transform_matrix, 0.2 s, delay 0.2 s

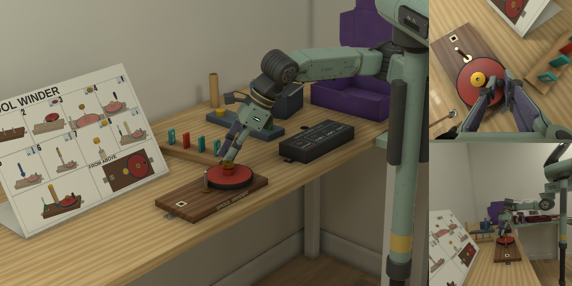R 453 442 68, 1 53 -85, 100 -2 0, 14. Base. Camera -1115 682 796, 91 -12 -40, -15 -99 -5
matrix: 0.017 1.000 0.010 0.453 0.849 -0.020 0.528 0.442 0.528 0.000 -0.849 0.068; gripper: 0.014
base: 0.000 0.000 0.000

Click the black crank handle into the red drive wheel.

matrix: 0.280 0.946 0.163 0.448 0.809 -0.324 0.491 0.430 0.517 -0.005 -0.856 0.068; gripper: 0.009
